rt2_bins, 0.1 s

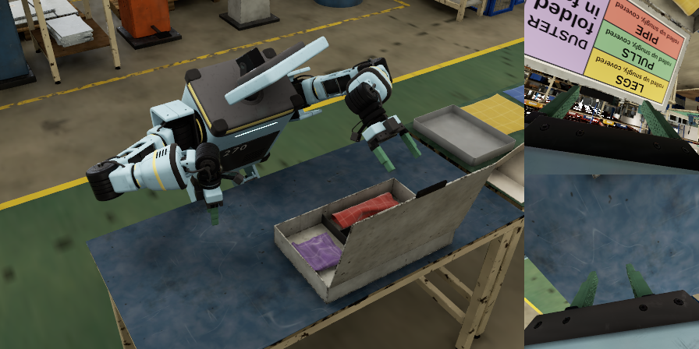R 402 -294 176, 0 0 -100, 97 -25 0, 51. L 711 145 396, 83 8 -55, -16 98 -9, 109. Base. Camera 1538 -817 1272, -68 42 -61, 53 85 -1

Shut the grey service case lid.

0 128 128 128 128 128 128 137 134 127 131 132 125 123 1 128 128 128
